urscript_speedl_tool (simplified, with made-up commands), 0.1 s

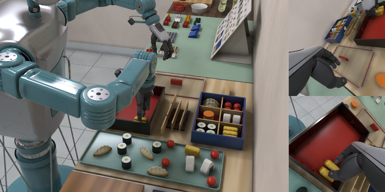R -17 745 988, -13 88 -46, 24 48 84, 12, tips 15 27 125, 15 66 125, 6 43 73. L 65 679 1337, 0 100 0, -72 0 69, 40, tips 15 -20 124, 21 -74 125, 4 -74 125. Base. Camera 1590, 0 55 83, 100 1 0

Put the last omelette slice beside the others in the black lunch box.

right: speedl(in_tool([0.007, -0.010, -0.016, 0.00, 0.00, 0.00]), a=5)
right: rq_move(223)
right: set_thumb([0.000, 0.000, 0.000])
right: set_index([0.000, 0.000, 0.000])
right: set_middle([0.000, 0.000, 0.000])
left: speedl(in_tool([0.000, 0.000, 0.000, 0.00, 0.00, 0.00]), a=5)
left: rq_move(149)
left: set_thumb([0.000, 0.000, 0.000])
left: set_index([0.000, 0.000, 0.000])
left: set_middle([0.000, 0.000, 0.000])
set_base([0.000, 0.000, 0.00])
